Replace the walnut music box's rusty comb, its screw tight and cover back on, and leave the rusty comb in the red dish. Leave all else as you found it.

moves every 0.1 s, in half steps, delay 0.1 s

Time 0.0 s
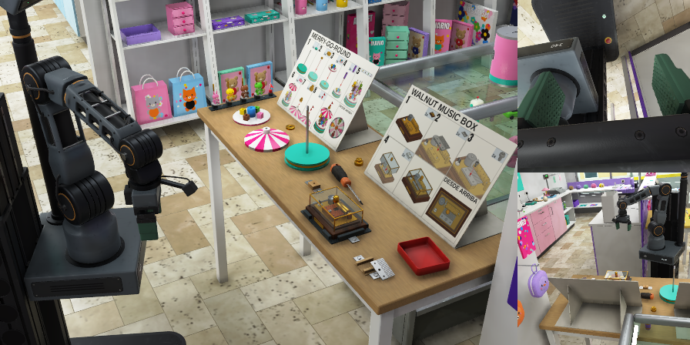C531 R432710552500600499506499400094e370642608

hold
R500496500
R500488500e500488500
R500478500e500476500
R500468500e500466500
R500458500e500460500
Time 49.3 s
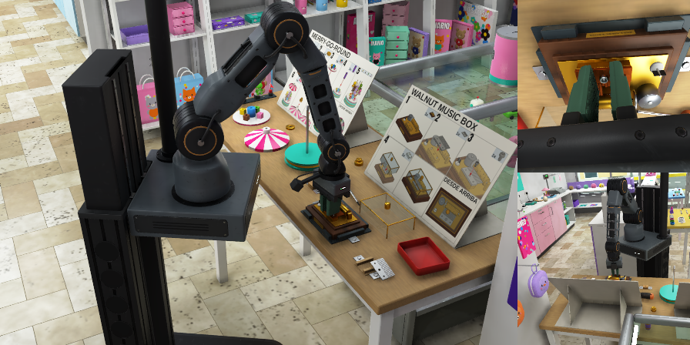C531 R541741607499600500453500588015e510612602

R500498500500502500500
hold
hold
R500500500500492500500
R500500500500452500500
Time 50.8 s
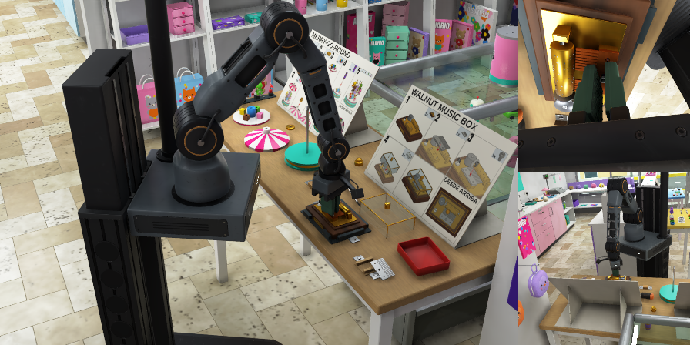C531 R540741607499600500448499414007e510612602

R500500500502386501500
R500500500503382499500
R500500500503382499500
R500500500500382500500
R500500500500382500500
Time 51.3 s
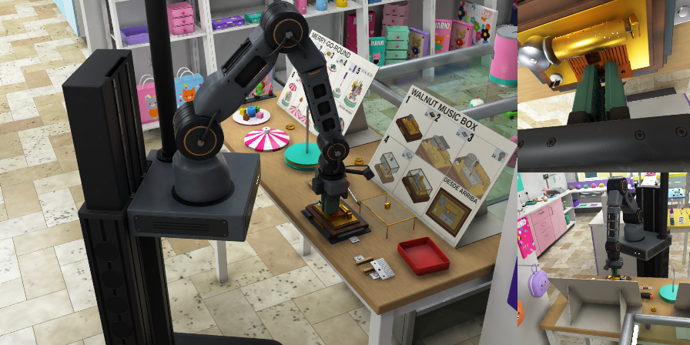C531 R541741607499600500544500410007e510612602

R500500500502384501500
R500500500502384501500
R500500500500384500500
R500500500500384500500
R500500500502384501500
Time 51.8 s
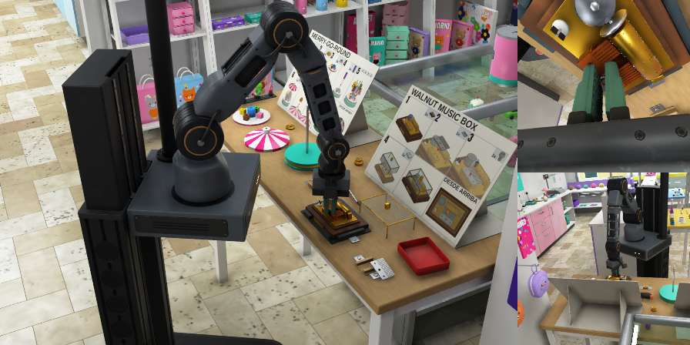C531 R541741607499600499600500499007e510612602

R500500500502384501500
R500500500502384501500
R500500500502384501500
R500500500502384501500
R500500500502394501500
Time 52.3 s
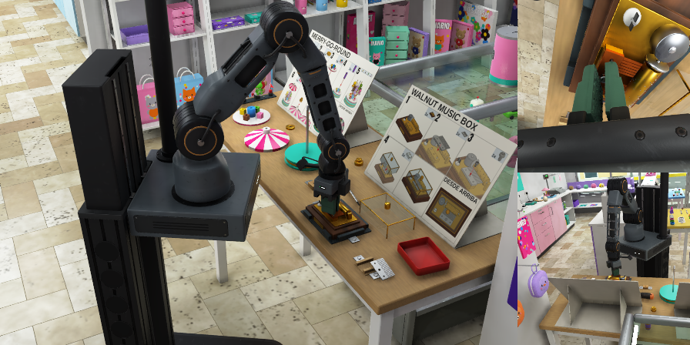C531 R541741607499600499534501594007e510612602

R498500499501434498500
R498500499501476498500
hold
hold
R500500500499500502510
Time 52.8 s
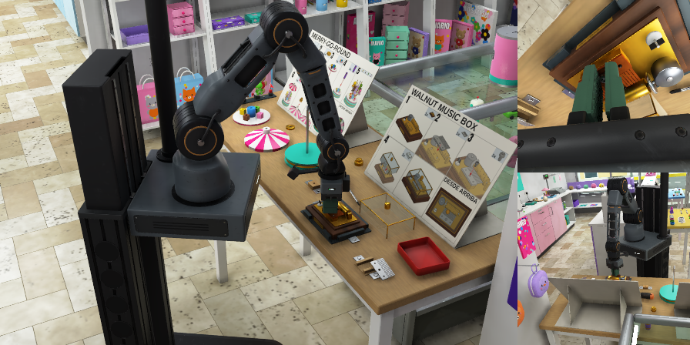C531 R541741607500600500505500600007e510612602

R500500500499500502508
hold
hold
hold
hold
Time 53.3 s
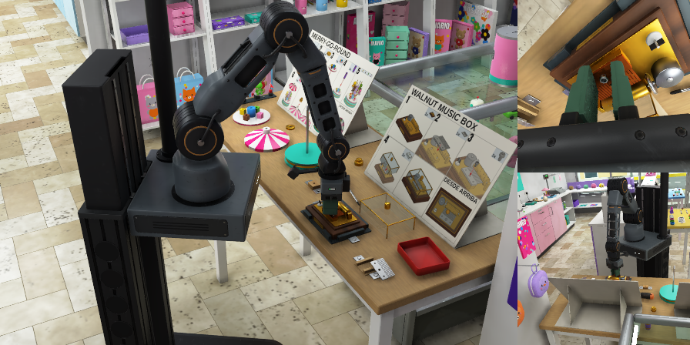C531 R540741607499600499505501600016e510612602

R500500500500508500500
R500500500500550500500
R501500498500594500500
R501500498498612499500
R500500500498616499500
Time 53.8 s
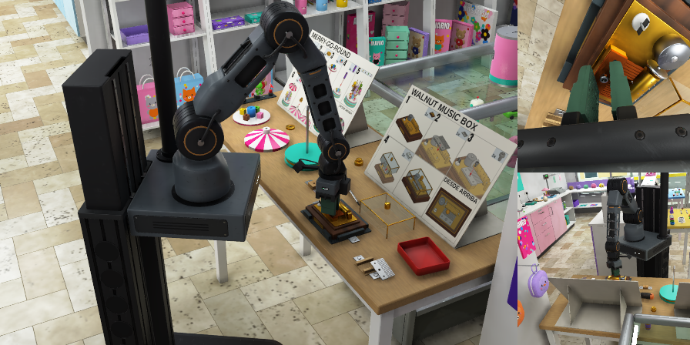C531 R541741607499600500560501580015e510612602

R499500502498618499500
R500500500498618499500
R500500500500616500500
R500500500500614500500
R500500500498614499500
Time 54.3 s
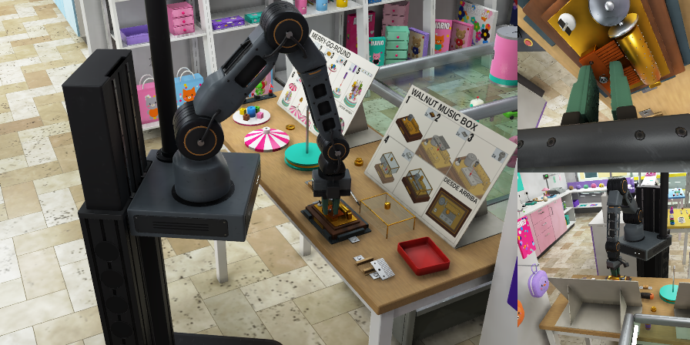C531 R541741607499600500600501492015e510612602

R500500500498616499500
R500500500500618500500
R500500500500616500500
R500500500497614501500
R500500500497616501500
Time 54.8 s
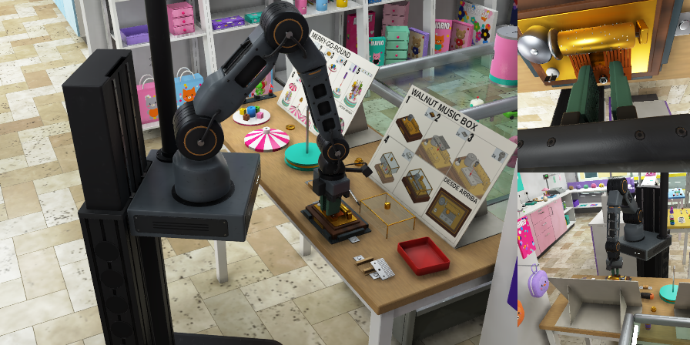C531 R541741607500600500537500407015e510612602

R500500500500614500500
R500500500501614498500
R498500499498618499500
R500500500498618499500
R500500500498616499500
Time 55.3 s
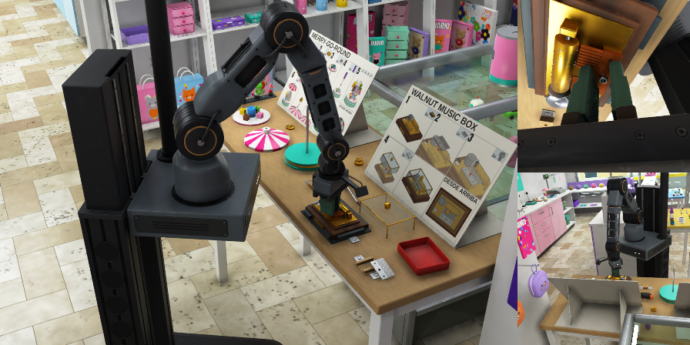C531 R540741607499600499434499425015e510612602

R500500500500616500500
R500500500500616500500
R500500500498616499500
R500500500498616499500
R500500500500616500500
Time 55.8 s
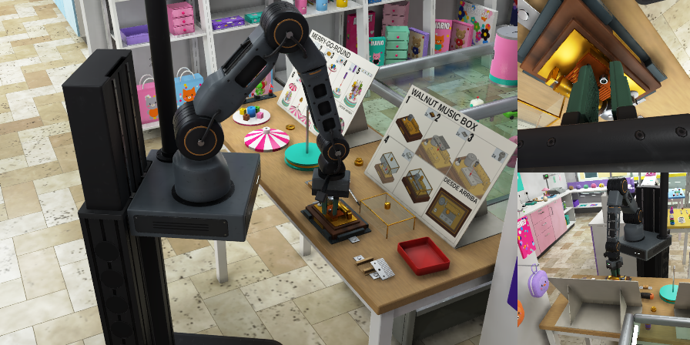C531 R540741607500600499404500527015e510612602

R501500498500616500500
R500500500498608499484
R500500500498566499500
R500498500500524500500
hold
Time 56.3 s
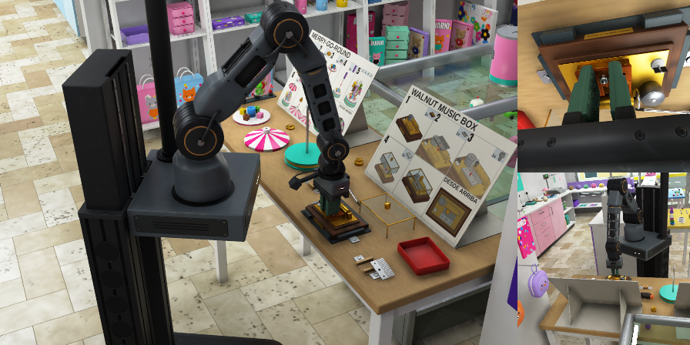C531 R540741607500600500457500590008e510612602

hold
hold
R500500500500490500500
R500500500500450500500
R500500500500406500500
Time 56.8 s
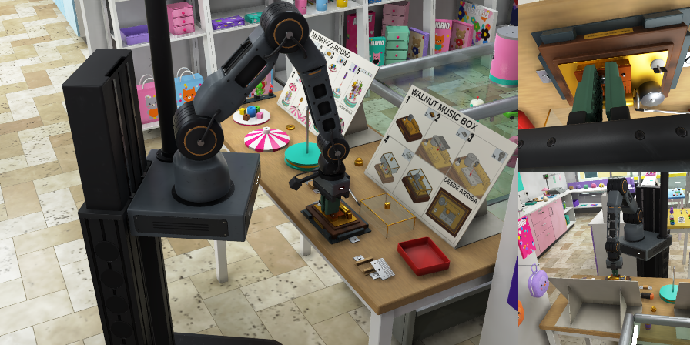C531 R540741607499600500450500587008e510612602

R500500500502386501500
R500500500502384501500
R500500500502384501500
R500500500502386501500
R500500500502384501500
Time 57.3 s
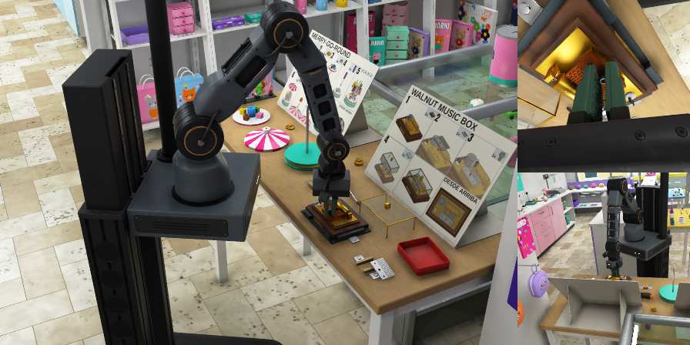C531 R541741607499600500400499498008e510612602

R500500500502384501500
R500500500502384501500
R500500500502384501500
R500500500500382500500
R498500499500386500500
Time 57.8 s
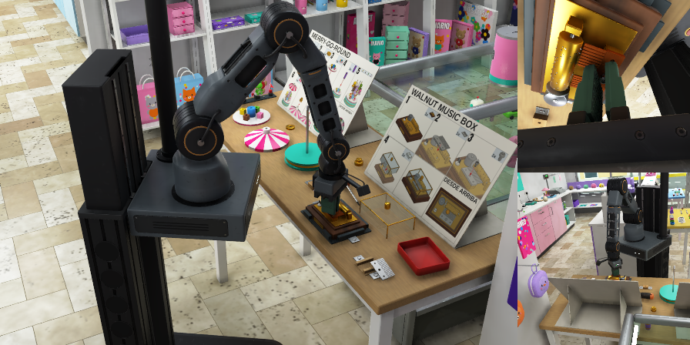C531 R541741607499600500458499409008e510612602

R498500499502384501500
R498500499502384501500
R498500499502384501500
R498500499502384501500
R498500499502384501500
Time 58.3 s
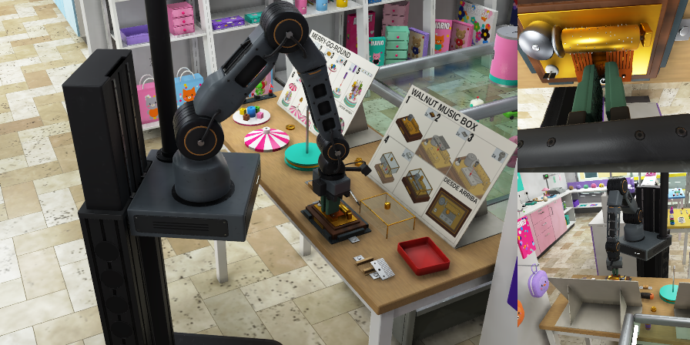C531 R541741607500600500571500429008e510612602

R498500499500384500500
R498500499500384500500
R500500500502382501500
R500500500502384501500
R500500500500386500500
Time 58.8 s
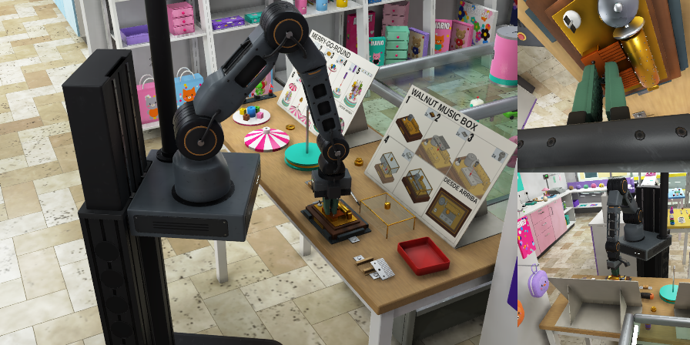C531 R541741607499600500598500521008e510612602

R500500500500382500500
R500500500500382500500
R500500500502384501500
R500500500502392501500
R501500498500434500500
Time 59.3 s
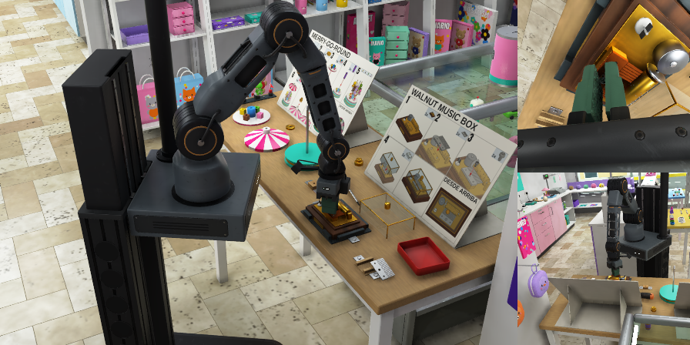C531 R540741607499600500525501597008e510612602

R500500500500476500500
R500500500
hold
hold
R500498500
R500496500
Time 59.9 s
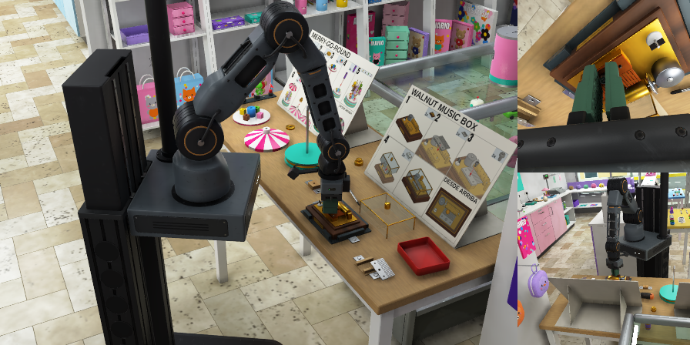C531 R540741607499600499506501600008e510612602

R500496500
R500494500
R500494500
R500494500
hold
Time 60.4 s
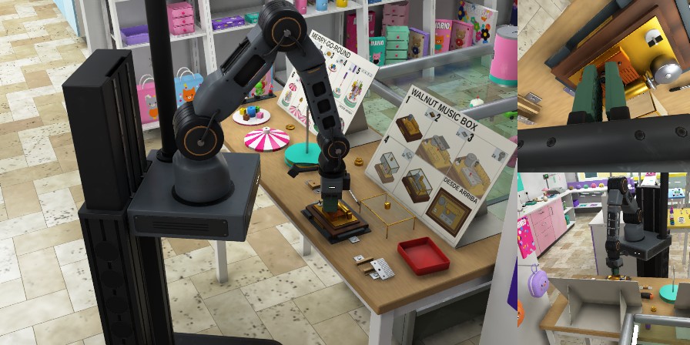C531 R540740607499600499506501600008e509611602

hold
hold
R500478500500506500500
R499458502500514500500
R495460513500534500500
R494472531500554500500
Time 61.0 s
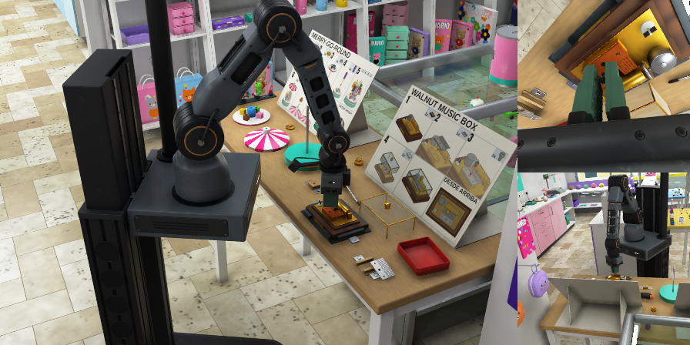C531 R541735607500600500511501599008e505608601

R494490544500570500500
R491502552500582500500
R490508554500586500500
R490506554500586500500
R490504554500586500500
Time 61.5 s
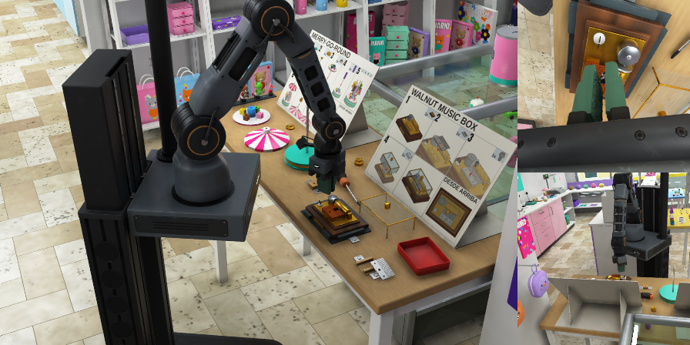C531 R538732621500600500576500565008e502607609

R491502552500588500500
R491502552500588500500
R490502551500586500500
R490502554500586500500
R490504554500586500500
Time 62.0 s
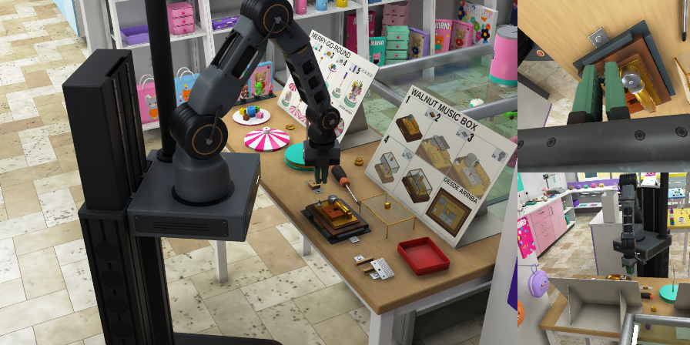C531 R536733634500600500600500496008e500608616

R490508554500586500500
R491510557500586500500
R490510554500580500500
R490508547500570500500
R494506536501554498500
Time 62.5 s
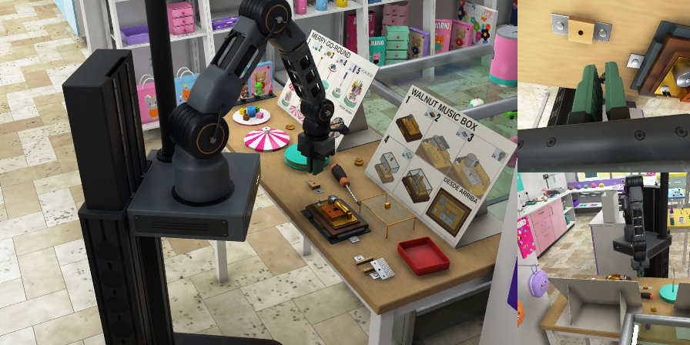C531 R534735651500600499561500421008e499612626

R496504523501536498500
R499502511502518501500
hold
hold
R502514501
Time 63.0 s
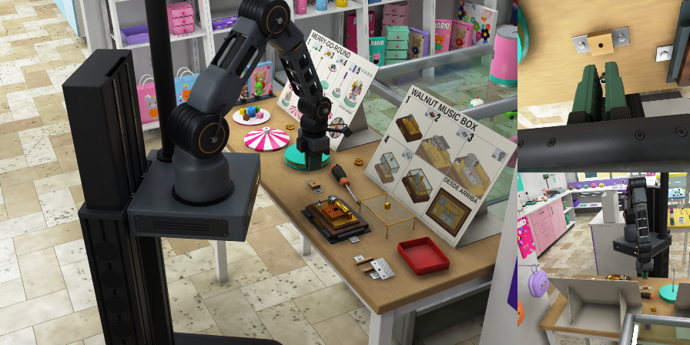C531 R533736656500600500542500409008e499613627

R503530504
R505538507
R503538506
R501532503
R502524501
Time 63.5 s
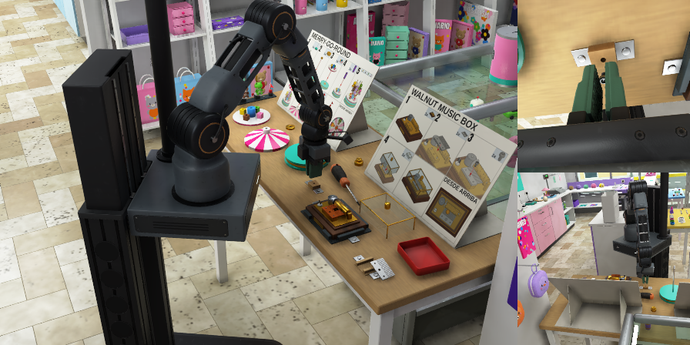C531 R533744657499600500542500409008e503619631

R500512500
hold
R500500500
hold
hold
R501504498
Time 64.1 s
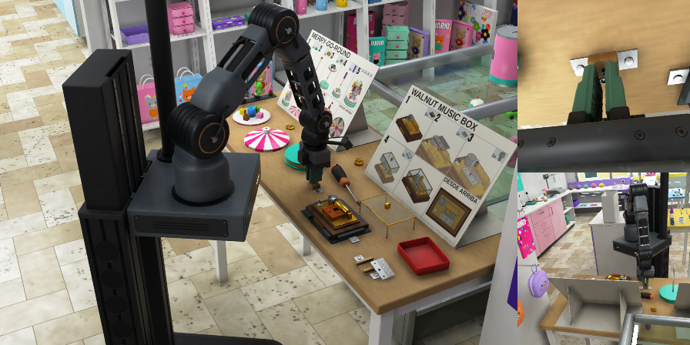C531 R534747657500600500542500409008e505621632

R501506498498500499500
R500508500
R499506502
R500506500
R500506500
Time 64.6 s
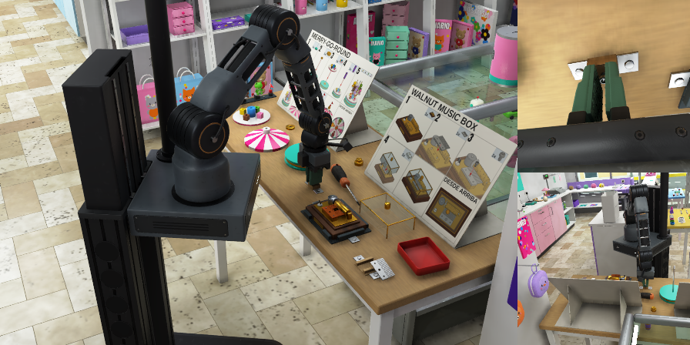C531 R534749657500600500542500409008e505622633

R500506500
R500506500
R500508500
R500500500
hold
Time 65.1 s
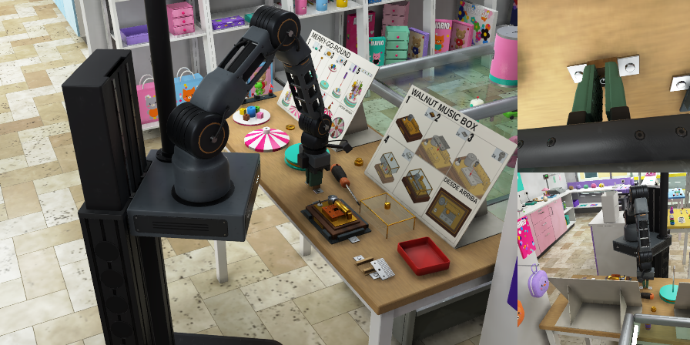C531 R534750657500600500542500409008e506623633

hold
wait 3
R500500500500500500510
hold
hold
hold
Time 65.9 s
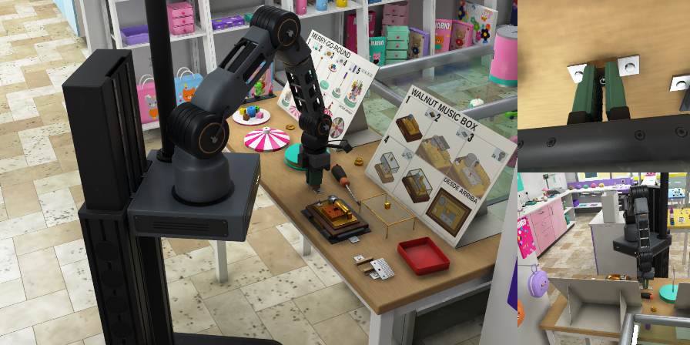C531 R534750657500600500542500409009e506623633

hold
hold
R501478498
R501456498
R500438496
